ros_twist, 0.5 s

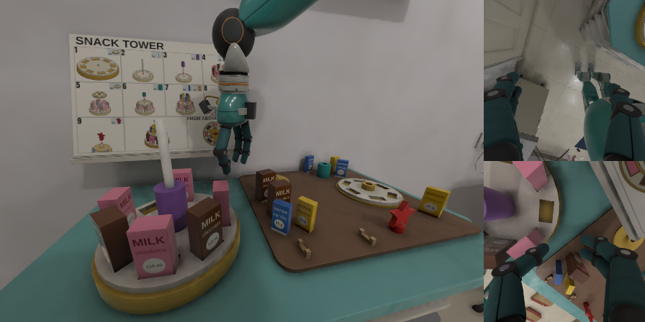R 485 -239 147, 11 -5 -99, 50 -86 10, 46, tips 0 -32 145, 12 31 146, -12 31 147. L 312 326 322, 0 0 -100, 0 -100 0, 126, tips 0 75 145, 12 -74 147, -12 -74 147. Base. Head -35 18. Camera 184 -53 263, 78 -54 -31, -57 -82 0

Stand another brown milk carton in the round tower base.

right_twist: {linear: {x: -0.090, y: -0.108, z: -0.005}, angular: {x: 0.00, y: 0.19, z: 1.22}}
right_gripper: {position: 0.046}
right_thumb: {thumb_x: 0.000, thumb_y: 0.000, thumb_z: 0.000}
right_index: {index_x: 0.000, index_y: 0.000, index_z: 0.000}
right_middle: {middle_x: 0.000, middle_y: 0.000, middle_z: 0.000}
left_twist: {linear: {x: 0.000, y: 0.000, z: 0.000}, angular: {x: 0.00, y: 0.00, z: 0.00}}
left_gripper: {position: 0.126}
left_thumb: {thumb_x: 0.000, thumb_y: 0.000, thumb_z: 0.000}
left_index: {index_x: 0.000, index_y: 0.000, index_z: 0.000}
left_middle: {middle_x: 0.000, middle_y: 0.000, middle_z: 0.000}
cmd_vel: {linear: {x: 0.000, y: 0.000}, angular: {z: 0.000}}
head: {pan: 0.00, tilt: 0.00}
